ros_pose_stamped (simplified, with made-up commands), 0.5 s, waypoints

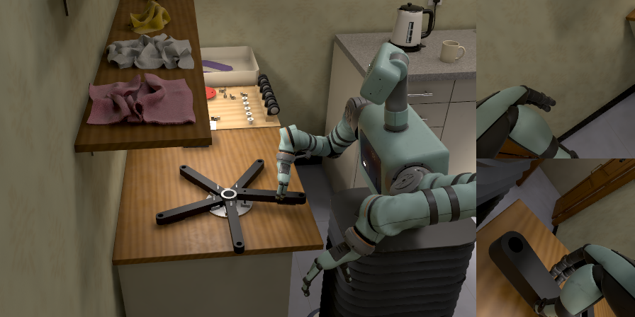R 338 -181 68, 16 -4 -99, 27 96 1, 28, tips 13 13 105, 18 54 105, 4 54 106. L 360 470 311, 0 0 -100, -98 -18 0, 81, tips 13 10 103, 18 -89 104, 3 -90 105. Base. Camera 629 1226 1123, -9 -84 -54, -99 10 0
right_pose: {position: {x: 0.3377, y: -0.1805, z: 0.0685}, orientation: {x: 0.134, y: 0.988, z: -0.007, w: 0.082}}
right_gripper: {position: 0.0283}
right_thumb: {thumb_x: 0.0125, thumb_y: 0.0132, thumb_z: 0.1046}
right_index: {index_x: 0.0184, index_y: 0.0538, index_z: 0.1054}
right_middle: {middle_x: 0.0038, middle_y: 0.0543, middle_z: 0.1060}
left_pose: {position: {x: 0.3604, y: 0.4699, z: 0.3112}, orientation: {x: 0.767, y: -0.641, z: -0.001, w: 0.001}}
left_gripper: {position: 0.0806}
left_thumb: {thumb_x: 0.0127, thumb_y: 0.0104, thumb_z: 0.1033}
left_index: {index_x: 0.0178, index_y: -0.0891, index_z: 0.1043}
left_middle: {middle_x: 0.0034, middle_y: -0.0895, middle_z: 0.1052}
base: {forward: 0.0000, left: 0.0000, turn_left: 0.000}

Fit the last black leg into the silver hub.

right_pose: {position: {x: 0.3368, y: -0.1783, z: 0.0669}, orientation: {x: 0.135, y: 0.987, z: -0.008, w: 0.084}}
right_gripper: {position: 0.0133}
right_thumb: {thumb_x: 0.0153, thumb_y: 0.0391, thumb_z: 0.0985}
right_index: {index_x: 0.0168, index_y: 0.0399, index_z: 0.1010}
right_middle: {middle_x: 0.0040, middle_y: 0.0440, middle_z: 0.1015}
left_pose: {position: {x: 0.3604, y: 0.4699, z: 0.3111}, orientation: {x: 0.767, y: -0.641, z: -0.002, w: 0.000}}
left_thumb: {thumb_x: 0.0127, thumb_y: 0.0103, thumb_z: 0.1033}
left_index: {index_x: 0.0178, index_y: -0.0890, index_z: 0.1043}
left_middle: {middle_x: 0.0034, middle_y: -0.0895, middle_z: 0.1053}
base: {forward: 0.0000, left: 0.0001, turn_left: 0.000}
